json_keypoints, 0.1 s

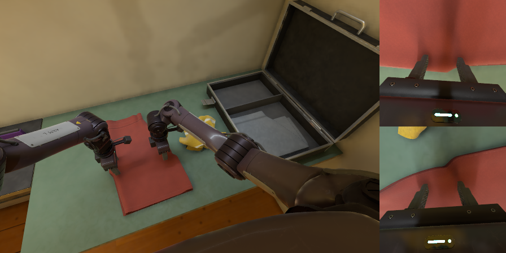R 565 -60 33, 0 0 -100, -100 1 0, 59. L 566 146 33, 0 0 -100, -100 1 0, 58. Base. Head -20 52. Camera 128 -25 760, 57 -21 -79, -34 -94 0
{"right": {"points": [564.8, -59.6, 152.5, 604.4, -60.2, 32.5, 525.3, -59.6, 32.5]}, "left": {"points": [565.9, 146.4, 152.6, 526.7, 146.3, 32.6, 604.9, 145.4, 32.6]}, "base": [0.0, 0.0, 0.000], "head": [-0.350, 0.908]}

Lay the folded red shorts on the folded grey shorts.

{"right": {"points": [565.0, -60.8, 153.2, 604.7, -61.3, 33.3, 525.6, -60.8, 33.2]}, "left": {"points": [565.3, 146.1, 152.4, 526.2, 146.0, 32.4, 604.3, 145.2, 32.3]}, "base": [0.1, -0.2, 0.000]}
